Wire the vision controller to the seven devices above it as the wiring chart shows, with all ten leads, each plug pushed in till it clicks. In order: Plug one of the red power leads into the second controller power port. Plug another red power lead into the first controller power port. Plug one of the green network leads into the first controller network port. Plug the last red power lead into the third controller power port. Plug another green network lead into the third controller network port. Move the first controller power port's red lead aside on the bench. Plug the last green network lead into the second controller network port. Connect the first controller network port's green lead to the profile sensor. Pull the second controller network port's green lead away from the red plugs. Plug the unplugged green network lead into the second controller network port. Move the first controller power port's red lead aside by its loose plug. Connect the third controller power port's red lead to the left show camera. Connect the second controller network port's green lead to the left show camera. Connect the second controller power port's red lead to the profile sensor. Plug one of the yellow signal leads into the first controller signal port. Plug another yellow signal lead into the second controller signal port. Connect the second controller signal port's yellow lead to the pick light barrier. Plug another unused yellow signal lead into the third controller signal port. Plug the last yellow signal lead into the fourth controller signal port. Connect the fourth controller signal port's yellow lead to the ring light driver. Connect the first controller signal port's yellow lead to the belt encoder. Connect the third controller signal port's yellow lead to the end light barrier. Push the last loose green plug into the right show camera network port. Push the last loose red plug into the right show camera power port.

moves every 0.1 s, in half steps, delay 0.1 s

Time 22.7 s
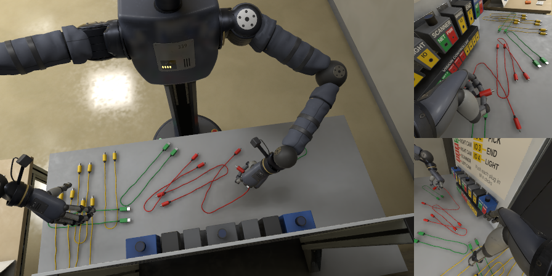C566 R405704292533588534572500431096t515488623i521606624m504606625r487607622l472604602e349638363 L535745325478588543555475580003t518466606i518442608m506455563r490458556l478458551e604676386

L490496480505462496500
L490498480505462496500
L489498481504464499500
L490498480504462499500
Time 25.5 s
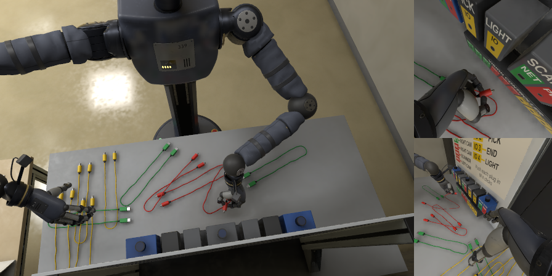C566 R405704292533588534572500431096t515488623i521606624m504606625r487607622l472604602e349638363 L518755294446577467416447514003t518466606i518442608m506455563r490458556l478458551e582695367

L491518487499462506500e470520490
L489520485499464506500e464538499
L490524483499464506500e455554506
L492534476500472503500e447556509
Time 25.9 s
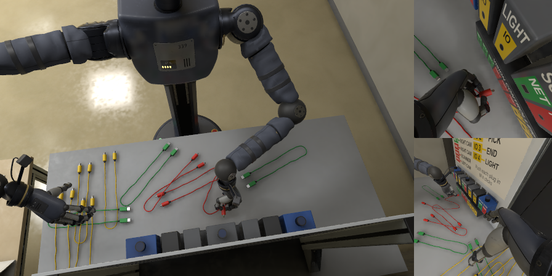C566 R405704292533588534572500431096t515488623i521606624m504606625r487607622l472604602e349639363 L516759290454575452418443491003t518466606i518442608m506455563r490458556l478458551e574703366

L494544472500480503500e445550510
L498542477e457540512
L503530483e468528511
L503516490
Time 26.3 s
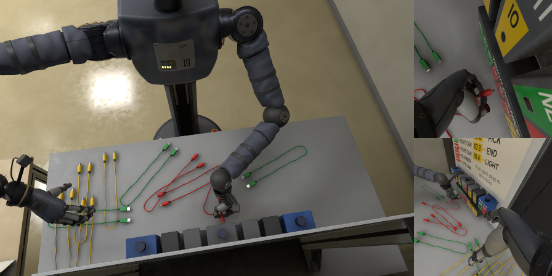C566 R405704292533588534572500431096t515488623i521606624m504606625r487607622l472604602e349639363 L516767285457574448420442483003t518466606i518442608m506455563r490458556l478458551e565710367

hold
hold
hold
L498498501497502500500
L497496500496504498500e496510508
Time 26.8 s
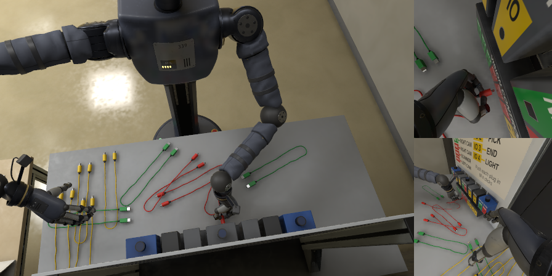C566 R405704292533588534572500431096t515488623i521606624m504606625r487607622l472604602e349638363 L516768284457574448420442484003t518466606i518442608m506455563r490458556l478458551e564712368

L498496497e490512507
L500498493e490508503
L501500492e492504499
L503500490
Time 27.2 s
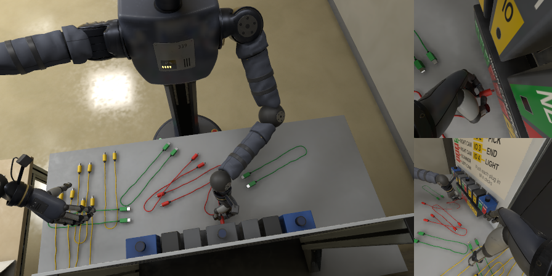C566 R405704292533588534572500431096t515488623i521606624m504606625r487607622l472604602e349638363 L515768283457573447419443486003t518466606i518442608m506455563r490458556l478458551e562714369

L503500490
L501500492
L501498492
hold
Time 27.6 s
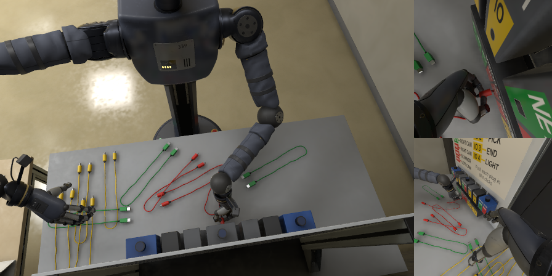C566 R405704292533588534572500431096t515488623i521606624m504606625r487607622l472604602e349639363 L516768282457574448419443486003t517466606i518442608m506455563r490458556l478458551e561714368

hold
hold
L500498490497500500500t502483491i504518488
L499496486494498499500t504477486i506523482r500499500
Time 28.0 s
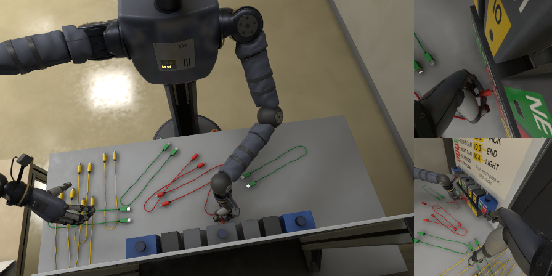C566 R405704292533588534572500431096t515488623i521606624m504606625r487607622l472604602e349639363 L516768282457574447419443486003t517466606i518442608m506455563r490458556l478458551e561714368

L500494483494496499500t504476485
L499494478493496500500t505475485i506525481
L501492474493496500500
L502492472493496500500t505476485e485502496
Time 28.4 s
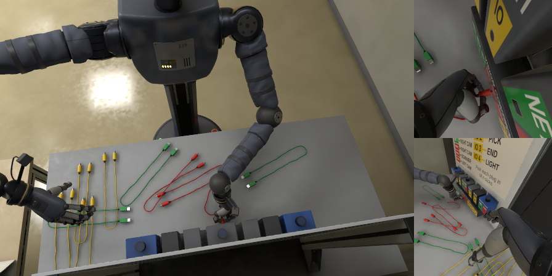C566 R405703293533588534572500431096t515488623i521606624m504606625r487607622l472604602e349639363 L516768281459572444419443486002t516465605i518441608m506455563r490457556l478458551e560714368

L502492469492496499500t505476484i506525482e480506497
L502492472492498499500e482506499
R499504496 L499492471e482504496
R500504493 Le482504496
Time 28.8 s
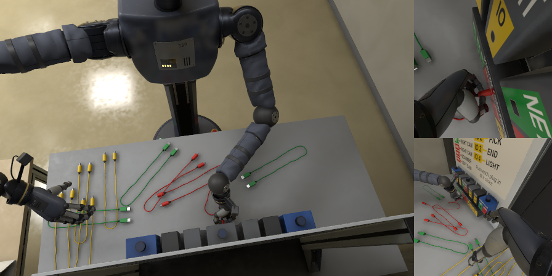C566 R405703293533588533572500431096t515488623i521606624m504606625r487607622l472604602e349638363 L516767279461570440419443485002t515464605i518440608m506455563r490457556l478458551e557717370

L499494486
L502498496e497510512
L500500497e497508510
L502498496
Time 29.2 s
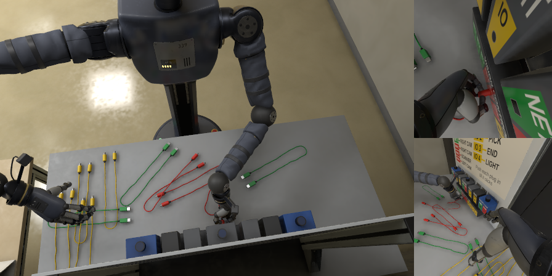C566 R405704292533588534572500431096t515488623i521606624m504606625r487607622l472604602e349638363 L516767279461569439419442486002t516464605i518441608m506455563r490457556l478458551e556719372

hold
R502500499
Lt505476484i506526481
Lt504483489i504519487m500501502r500501501l501501501
Lt502497498i501504496m500502507r500500504l501503503
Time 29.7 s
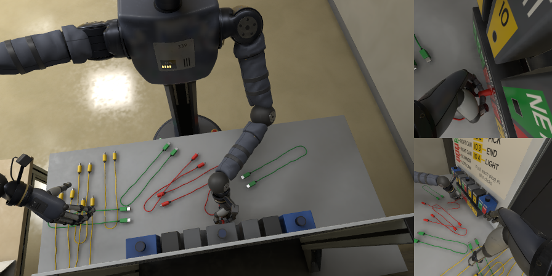C566 R405704292533588534572500431096t515488623i521606624m504606625r487607622l472604602e349638363 L516767279461569440419443486002t516464605i518441608m506455563r490457556l478458551e556719372

Lt501508501i499492499m500500508r500502505l501502507
Lt501510502i499490500m500500509r500502508
Lt501511502i499490500m500500502l500500504
Lt500505500i499496500m500501503r500501505
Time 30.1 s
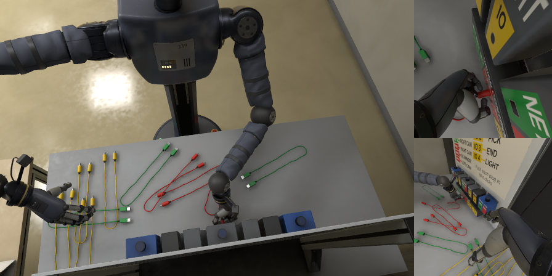C566 R405704292533588534572500431096t515488623i521606624m504606625r487607622l472604602e349638363 L516767279461569439419443486016t517474607i517431607m506456572r490460564l479461558e556719372

Lt500501499r499500504l500500501
Lt500499499i500501500
L500502500t500499500
hold
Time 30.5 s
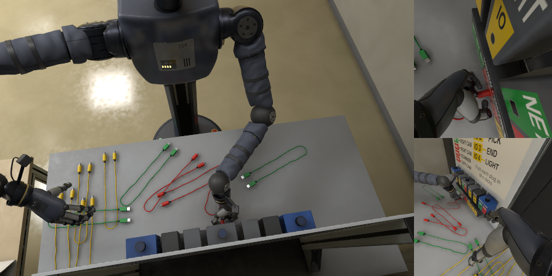C566 R405704292533588534572500431096t515488623i521606624m504606625r487607622l472604602e349638363 L516767279461569439419443487017t517475606i517431607m506457574r490460568l479461559e556719372

Lr500499500
L503502500
Lm499499501
L503500500r501500500
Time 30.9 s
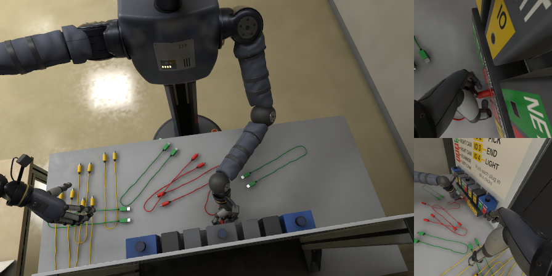C566 R405704292533588534572500431096t515488623i521606624m504606625r487607622l472604602e349638363 L516767279461569439419443486016t517475607i517431607m506457574r490460567l479461559e556719372

L509486506r501500499
L517470513
L511454519500508497500m501500500r500500499
L501444524502518493500
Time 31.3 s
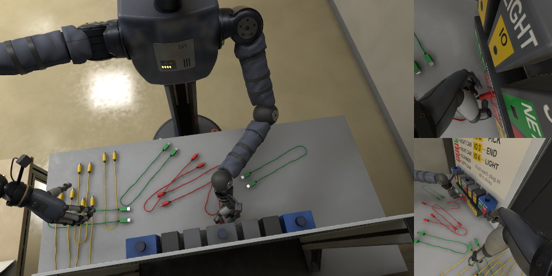C566 R405704292533588534572500431096t515488623i521606624m504606625r487607622l472604602e349638363 L518761281460570440419443488016t517475606i517431607m506456575r491460566l479461559e560718374

L484452522503528490500e525484494
R500500500 L469470515503534488500e516484488
L464480512502536486500e507486485
L462482513501536487500t500498500i500503501e503488488
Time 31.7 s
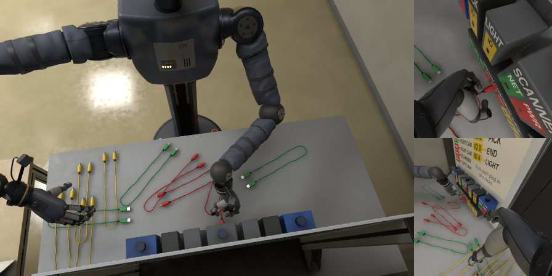C566 R405704292533588534572500431096t515488623i521606624m504606625r487607622l472604602e349638363 L513754286454575452413451507016t517475606i517431607m507456575r490460566l479461559e564715372

L461486514501534487500t500495499i500504499m500500499r500500499e501490487
L459490515501534487500t500498500i500502500r499500500e499490486
L457492516498536487500t500495498i501505498m500500499r500500499l500500499
L458492513498536487500t500501500i500500501m499500500r500500501l500500501
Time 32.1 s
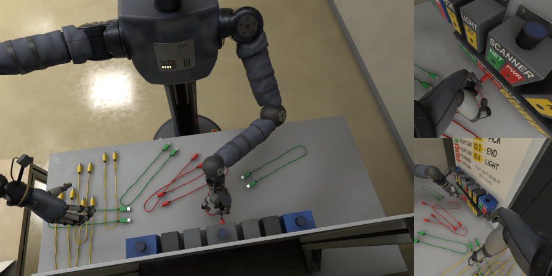C566 R405704292533588534572500431096t515488623i521606624m504606625r487607622l472604602e349638363 L504751290451579465414460531011t517471606i518435607m507456574r490460566l479461559e564713369

L456496515498536487500r500500501l500500501
L456496515496536488500t500503501m500500501r500500501
L457498516495534489500
L457500516495534489500r500500499
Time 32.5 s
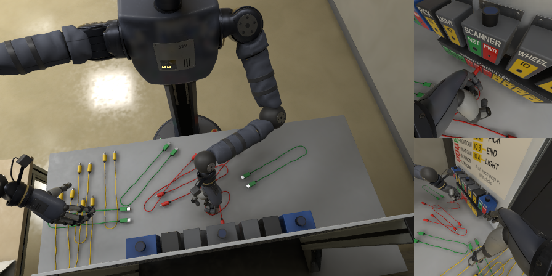C566 R405704292533588534572500431096t515488623i521606624m504606625r487607622l472604602e349638363 L494751293451584476422470555013t517472606i518434608m506456574r490460567l479461560e562712367

L457502516495536489500e499490488
L459502515492536489500
L459506515492534489500
L457510516493534490500
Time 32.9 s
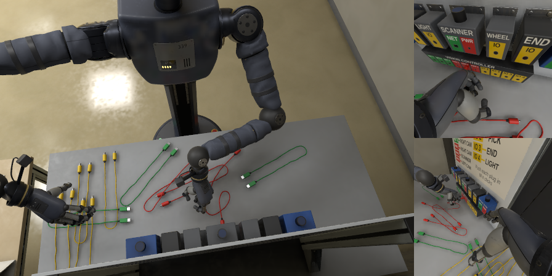C566 R405704292533588534572500431096t515488623i521606624m504606625r487607622l472604602e349638363 L485752297453587485437479575013t517473606i517434608m506456575r490460566l479461560e561710365

L459512515491536491500
L459514515490536493500
L462518516490534493500e498494494
L465522516490534493500
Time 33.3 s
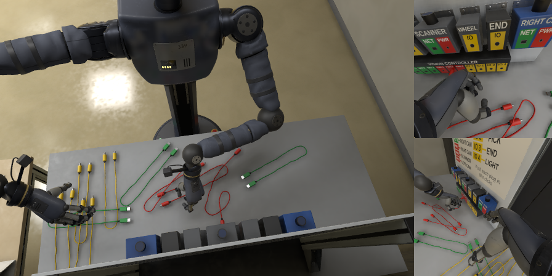C566 R405704292533588534572500431096t515488623i521606624m504606625r487607622l472604602e349638363 L477755300455589490456488589013t517473606i517434608m506456575r490460566l479461560e560710364

L467526512488536494500
L468532511489534495500
L466540508490528497500
L467546502493520498500
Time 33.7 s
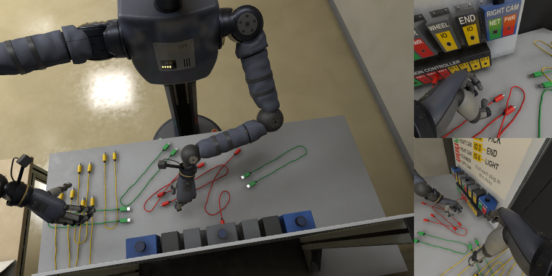C566 R405704292533588534572500431096t515488623i521606624m504606625r487607622l472604602e349638363 L468762303458590494483498598013t517473606i517434608m506456575r490460566l479461560e558711364

L474540499496510498500e476510498
L484530495e482506499
L494516495e490504500
hold
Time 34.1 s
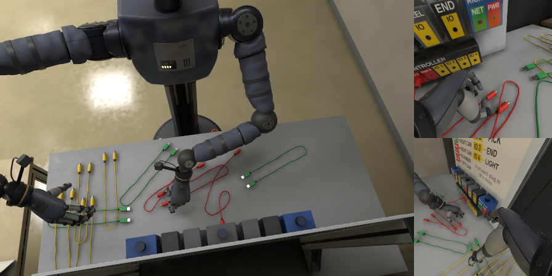C566 R405704292533588534572500431096t515488623i521606624m504606625r487607622l472604602e349638363 L464769302458591495487500599013t517473606i517434608m506456575r490460566l479461560e554712363

hold
hold
L500512493
L498526487
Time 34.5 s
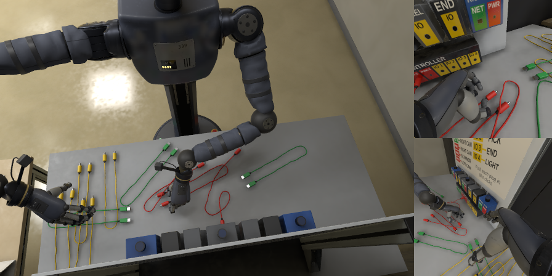C566 R405704292533588534572500431096t515488623i521606624m504606625r487607622l472604602e349638363 L464769302458591495487500599013t517473606i517434608m506456575r490460566l479461560e554712363

L497530490
L499528496
L500524500
L500518500
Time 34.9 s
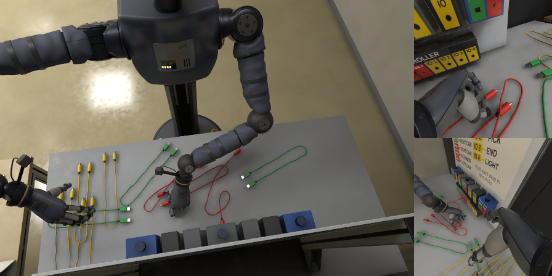C566 R405704292533588534572500431096t515488623i521606624m504606625r487607622l472604602e349638363 L464777300458591495487500599013t517473606i517434608m506456575r490460566l479461560e551714364

L494510499498500501500
L487506499
L483502497
L484502499e487496492
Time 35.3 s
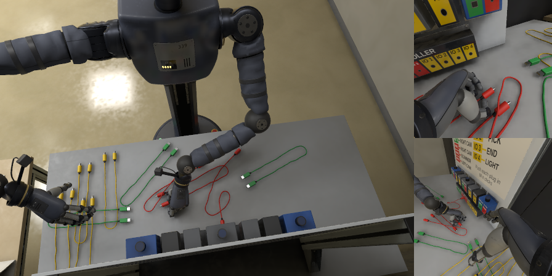C566 R405704292533588534572500431096t515488623i521606624m504606625r487607622l472604602e349638363 L462778300458590494487500599013t517473606i517434608m506456575r490460566l479461560e549715365

L492502499e492496493
hold
hold
hold
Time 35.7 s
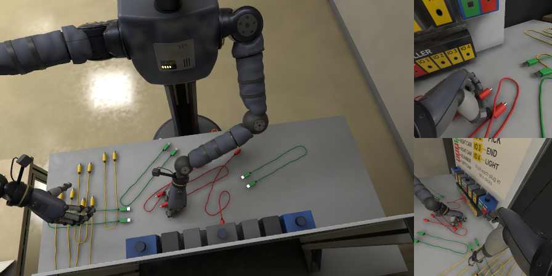C566 R405704292533588534572500431096t515488623i521606624m504606625r487607622l472604602e349638363 L460779300458590494487500599013t517473606i517434608m506456575r490460566l479461560e547715364

hold
hold
Lt500497500i500504500
Lt500495500i500505500
Li500505500
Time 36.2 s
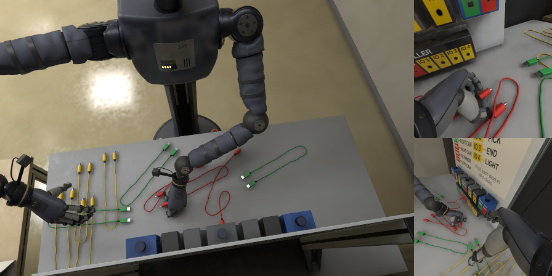C566 R405704292533588534572500431096t515488623i521606624m504606625r487607622l472604602e349638363 L460778300458590494487500599011t517471606i517436608m506456575r490460566l479461560e547715364

Li501505500
Lt500498500i501506500
Lt501499499i501504498m500500499l500500499
Lt501494496i501507495m500500497r500500497l500500497
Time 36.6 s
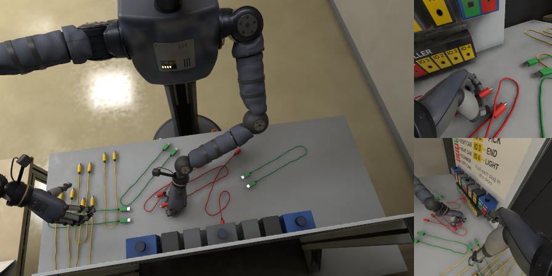C566 R405704292533588534572500431096t515488623i521606624m504606625r487607622l472604602e349638363 L460778300458590494487500599005t517469607i518441609m506456575r490460566l479461560e547715364

Lt502489494i502510493l501500497
Lt501490495m500500497r500500497
L500492500t501489496i502512495m500500497r500500497l501499498
L500484500i502512494m500500497l501500498
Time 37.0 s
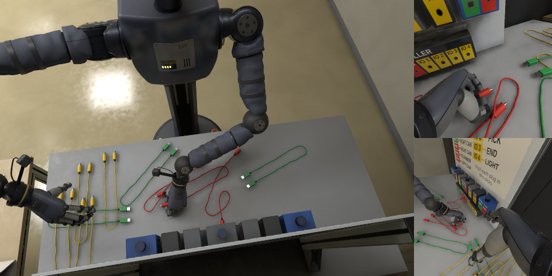C566 R405704292533588534572500431096t515488623i521606624m504606625r487607622l472604602e349638363 L460778300458590494487500599003t518466605i519441607m506456571r490460563l479461557e547715364

L500474500m500500497r500500497l500500498
L501466502m500500497r500500497l500500498
L500456500
L500452500m500500497r500499497l500499498
